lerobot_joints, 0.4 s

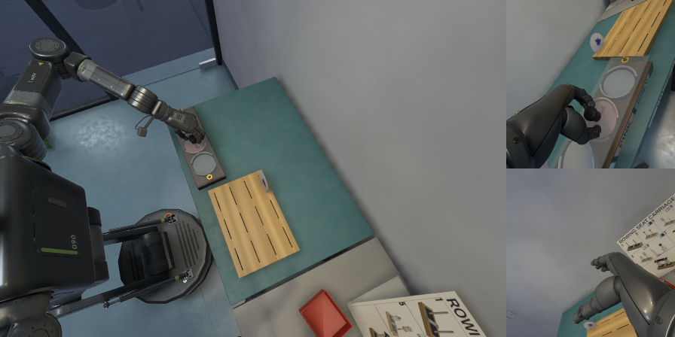R joints 22 59 28 111 -87 61 -109, 461 -370 427, 41 90 -14, 91 -41 0, 96, tips 15 -12 123, 21 106 124, 4 106 125, -13 107 122, -28 104 102. L joints 68 77 -81 125 59 -42 26, 413 256 68, 5 -3 -100, -86 51 -6, 38, tips 15 -21 124, 24 -74 125, 7 -74 125, -10 -40 62, -22 -39 57. Torso joints 272. Base. Camera 472 -249 840, 13 36 -92, 93 -37 -1
{"right_j1.pos": 21.9, "right_j2.pos": 59.3, "right_j3.pos": 28.0, "right_j4.pos": 110.5, "right_j5.pos": -86.9, "right_j6.pos": 61.4, "right_j7.pos": -109.1, "right_grip.pos": 100, "right_thumb_x.pos": 14.9, "right_thumb_y.pos": -12.0, "right_thumb_z.pos": 123.1, "right_index_x.pos": 21.1, "right_index_y.pos": 105.6, "right_index_z.pos": 124.2, "right_middle_x.pos": 3.9, "right_middle_y.pos": 106.3, "right_middle_z.pos": 125.3, "right_ring_x.pos": -12.5, "right_ring_y.pos": 106.7, "right_ring_z.pos": 121.6, "right_little_x.pos": -28.1, "right_little_y.pos": 104.4, "right_little_z.pos": 102.2, "left_j1.pos": 67.8, "left_j2.pos": 77.4, "left_j3.pos": -81.3, "left_j4.pos": 125.1, "left_j5.pos": 59.2, "left_j6.pos": -42.0, "left_j7.pos": 26.2, "left_grip.pos": 39, "left_thumb_x.pos": 14.6, "left_thumb_y.pos": -20.9, "left_thumb_z.pos": 123.8, "left_index_x.pos": 23.7, "left_index_y.pos": -73.6, "left_index_z.pos": 125.2, "left_middle_x.pos": 6.6, "left_middle_y.pos": -73.6, "left_middle_z.pos": 124.6, "left_ring_x.pos": -9.9, "left_ring_y.pos": -40.1, "left_ring_z.pos": 62.4, "left_little_x.pos": -21.6, "left_little_y.pos": -38.8, "left_little_z.pos": 56.7, "t1.pos": 271.7, "forward.pos": 0.0, "left.pos": 0.0, "turn_left.pos": 0.0}

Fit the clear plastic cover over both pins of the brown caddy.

{"right_j1.pos": 21.9, "right_j2.pos": 59.3, "right_j3.pos": 28.0, "right_j4.pos": 110.5, "right_j5.pos": -86.9, "right_j6.pos": 61.4, "right_j7.pos": -109.1, "right_grip.pos": 100, "right_thumb_x.pos": 14.9, "right_thumb_y.pos": -12.0, "right_thumb_z.pos": 123.1, "right_index_x.pos": 21.1, "right_index_y.pos": 105.6, "right_index_z.pos": 124.3, "right_middle_x.pos": 3.9, "right_middle_y.pos": 106.3, "right_middle_z.pos": 125.3, "right_ring_x.pos": -12.6, "right_ring_y.pos": 106.7, "right_ring_z.pos": 121.6, "right_little_x.pos": -28.2, "right_little_y.pos": 104.3, "right_little_z.pos": 102.2, "left_j1.pos": 68.1, "left_j2.pos": 77.5, "left_j3.pos": -81.0, "left_j4.pos": 125.4, "left_j5.pos": 59.8, "left_j6.pos": -42.5, "left_j7.pos": 26.1, "left_grip.pos": 40, "left_thumb_x.pos": 14.6, "left_thumb_y.pos": -20.2, "left_thumb_z.pos": 124.8, "left_index_x.pos": 23.7, "left_index_y.pos": -74.2, "left_index_z.pos": 125.2, "left_middle_x.pos": 6.5, "left_middle_y.pos": -73.7, "left_middle_z.pos": 125.6, "left_ring_x.pos": -9.9, "left_ring_y.pos": -40.1, "left_ring_z.pos": 66.0, "left_little_x.pos": -21.4, "left_little_y.pos": -39.4, "left_little_z.pos": 59.1, "t1.pos": 271.7, "forward.pos": -0.1, "left.pos": -0.1, "turn_left.pos": 0.0}
